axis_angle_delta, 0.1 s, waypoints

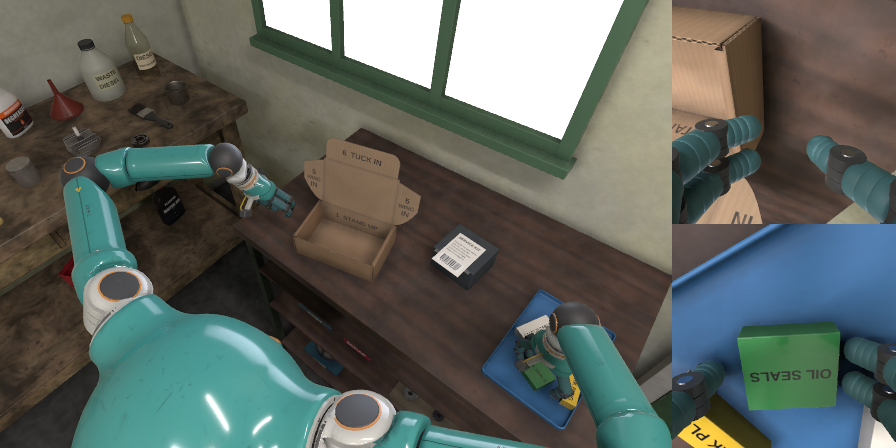R 428 -486 842, 7 -5 -100, 63 77 0, 72, tips 0 -45 146, 12 44 146, -12 44 147. L 520 207 933, 37 -22 -90, -1 97 -24, 27, tips 0 23 145, 12 -22 147, -12 -22 147. Base. Camera -66 -305 1735, 57 34 -75, 47 -88 -4

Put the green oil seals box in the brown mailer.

right position: 0.0 0.0 0.0; rotation: -0.95 0.17 -0.25 0.1; gripper: 5.3; thumb: 0.0 1.2 0.0; index: 0.0 -1.2 0.0; middle: 0.0 -1.2 0.0
left position: 0.0 0.0 0.0; rotation: 0.68 0.73 -0.11 0.8; gripper: 2.8; thumb: 0.0 0.0 0.0; index: 0.0 0.0 0.0; middle: 0.0 0.0 0.0
base: 0.1 0.0 0.0
